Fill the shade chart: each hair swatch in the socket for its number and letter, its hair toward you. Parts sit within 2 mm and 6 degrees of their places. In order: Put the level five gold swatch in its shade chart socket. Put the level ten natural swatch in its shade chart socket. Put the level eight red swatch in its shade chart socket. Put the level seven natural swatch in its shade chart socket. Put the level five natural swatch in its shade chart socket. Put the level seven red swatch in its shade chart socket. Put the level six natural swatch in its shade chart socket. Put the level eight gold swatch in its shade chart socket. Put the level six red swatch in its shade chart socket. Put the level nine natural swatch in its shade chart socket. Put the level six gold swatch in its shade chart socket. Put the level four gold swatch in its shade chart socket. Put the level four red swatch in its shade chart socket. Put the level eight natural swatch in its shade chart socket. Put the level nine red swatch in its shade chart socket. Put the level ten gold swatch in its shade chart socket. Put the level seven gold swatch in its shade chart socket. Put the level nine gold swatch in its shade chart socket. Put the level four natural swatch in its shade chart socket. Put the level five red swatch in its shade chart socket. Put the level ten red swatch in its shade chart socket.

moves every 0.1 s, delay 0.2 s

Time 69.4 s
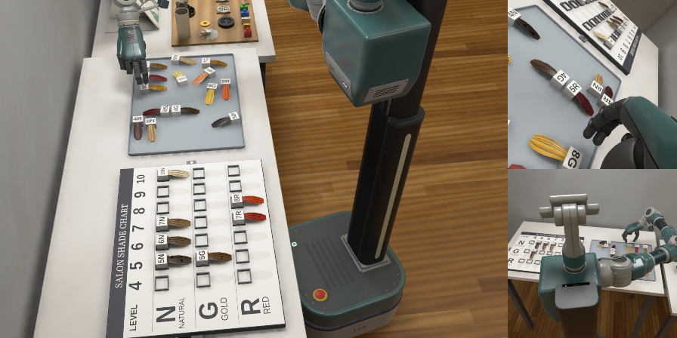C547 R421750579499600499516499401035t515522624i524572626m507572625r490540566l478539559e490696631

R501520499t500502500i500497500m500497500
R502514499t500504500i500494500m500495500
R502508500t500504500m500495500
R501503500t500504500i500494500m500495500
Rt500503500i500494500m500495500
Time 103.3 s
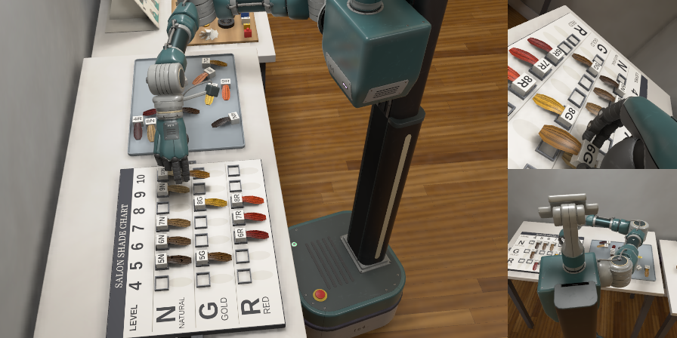C547 R460747478500600500509500400023t515528624i524567625m506566625r490543556l478542551e465698583

R519500445e503498447
R519502447e507501449
R517507454e509504455
R512513469
R506514484
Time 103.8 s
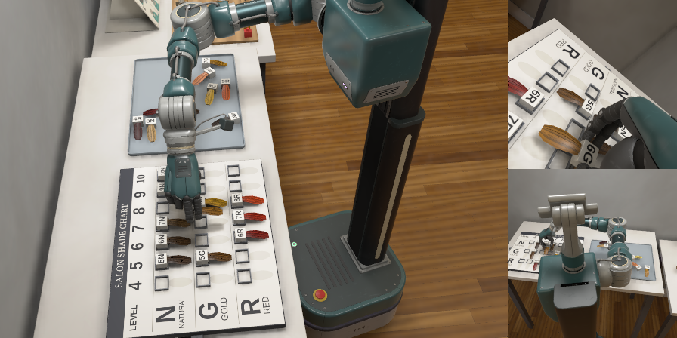C547 R469747450500600500509500400023t515528624i524567625m506566625r490543556l478542551e465698556

R503509495
hold
hold
hold
hold
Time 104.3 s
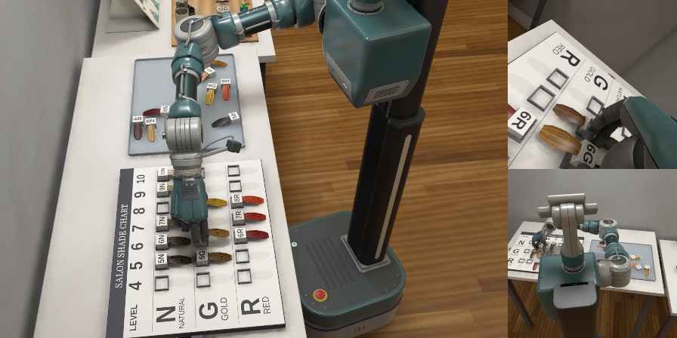C547 R472752441500600499509499400023t515528624i524567625m506566625r490543556l478542551e468701547

R501503500
R501507500
R502509500
R502508500500499500500
R502506500
R501505500t501510498i500495499m500494498
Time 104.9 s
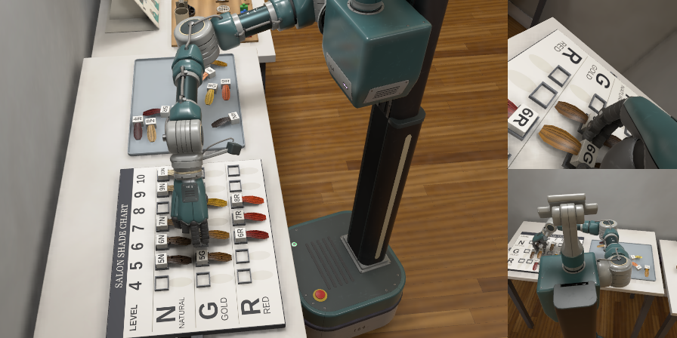C547 R472754441500600499509499400023t515528624i524567625m506566625r490543556l478542551e468702548

R501504500t500503499i500498499m500498499
Rt500499500i500501500m500501500
Rt500499500i500502500m500502500
R502499500t500499500i500502500m500502500
Rt500499500i500502500m500503500
